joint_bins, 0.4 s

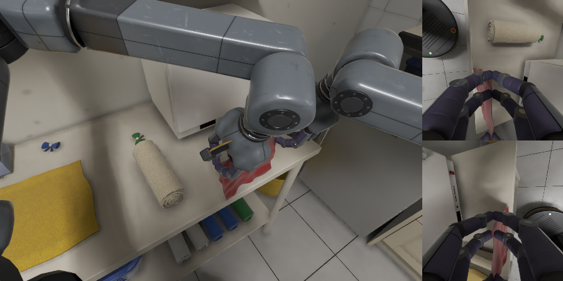R joints 88 58 -83 131 82 -75 -151, 575 -67 194, 27 28 -92, -65 -65 -39, 0, tips 22 -5 176, 22 7 176, -22 11 177, -22 -8 177. L joints 114 35 -102 121 -90 96 128, 445 64 196, 28 28 -92, 65 65 39, 0, tips 22 5 177, 22 -7 178, -22 -8 176, -22 6 177. Torso joints 663. Head 14 47. Camera 127 20 604, 66 17 -73, 25 -97 0

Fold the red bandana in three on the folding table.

128 128 128 128 128 128 128 0 128 128 128 128 128 128 128 128 128 128 128 128 128 128 128 128 128 128 128 0 128 128 128 128 128 128 128 128 128 128 128 128 128 128 128
